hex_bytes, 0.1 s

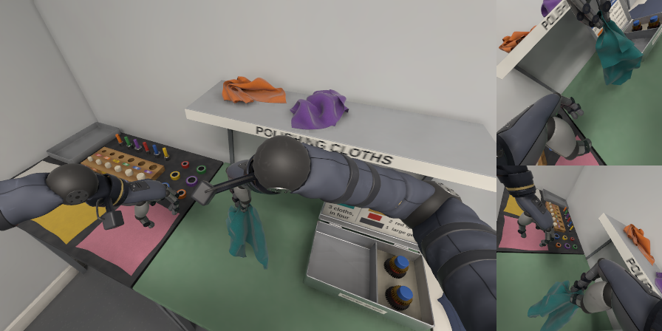R -15 384 294, 0 100 0, -43 0 90, 1, tips 15 34 126, 23 49 125, 8 51 127, -11 43 56, -22 42 51. L -224 479 322, 1 100 0, -70 1 -71, 46, tips 15 -16 124, 23 -77 126, 6 -78 125, -10 -40 66, -22 -40 59. Head 0 43. Camera 722, 0 68 73, 100 0 0

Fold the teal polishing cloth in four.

8457FC87C800800800FFF800800800800800800800800800800800800800800800800800800800800800856800800800800800800800800800800800800800800800800800
